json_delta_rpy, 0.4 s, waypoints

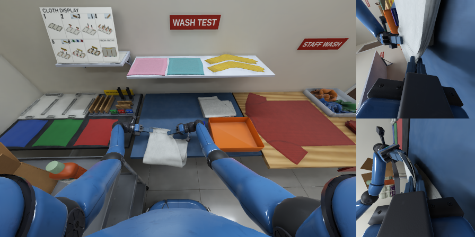R 587 65 837, -7 93 -37, 32 -33 -89, 9. L 608 200 843, 13 -91 -40, 35 41 -84, 7. Base. Head 0 50. Camera 108 0 1578, 64 0 -77, 0 -100 0

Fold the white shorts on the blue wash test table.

{"right": {"position": {"x": 2.3, "y": -1.9, "z": -3.3}, "rotation": {"roll": -0.2, "pitch": 0.6, "yaw": -0.8}, "grip": 0.06}, "left": {"position": {"x": 2.8, "y": 1.2, "z": -3.4}, "rotation": {"roll": 0.2, "pitch": 0.6, "yaw": 0.4}, "grip": 0.06}, "base": {"forward": 0.0, "left": 0.1, "turn_left": 0.0}}
